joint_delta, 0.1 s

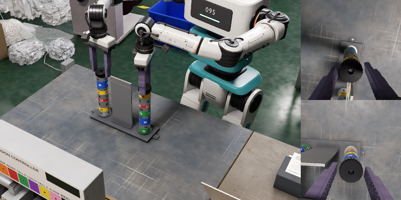R joints 92 36 -81 77 89 -100 -146, 549 -226 241, 1 0 -100, 12 -99 0, 61. L joints 92 3 -79 68 87 -100 5, 504 -21 241, 1 0 -100, 87 50 1, 61. Torso joints 397. Base. Camera 1425 889 1187, -57 -54 -62, -69 72 1

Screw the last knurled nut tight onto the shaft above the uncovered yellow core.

R497501502501498501335495 L500503498503503504765500 T501 B500500500
